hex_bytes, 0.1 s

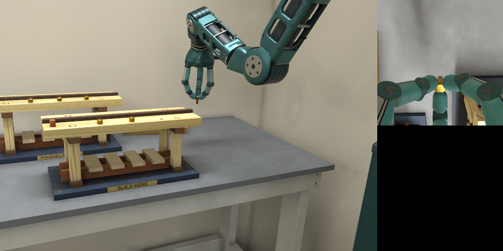R 40 235 1147, -1 100 1, -12 1 -99, 9, tips 0 -12 152, 11 6 152, -11 7 152. Base. Camera 425, 1 28 96, 100 -5 0

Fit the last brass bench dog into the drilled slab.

78A92A79E80D802752FFF800800800800800800800800800800800800
